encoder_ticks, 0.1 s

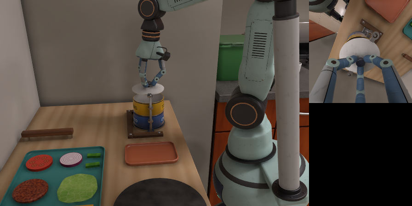R joints 23 -19 118 7 67 -33, 284 -101 164, 8 1 -100, 99 13 8, 19, tips 0 -17 146, 15 9 146, -15 9 146. Torso joints 175. Base. Camera 230 860 510, 3 -91 -40, -100 -3 -1
2312,1836,3394,2128,2806,1674,19,0,-17,146,15,9,146,-15,9,146,175,0,0,2048

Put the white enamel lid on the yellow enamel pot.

2310,1840,3405,2128,2792,1673,4,0,-11,143,6,4,142,-6,4,142,175,0,0,2048
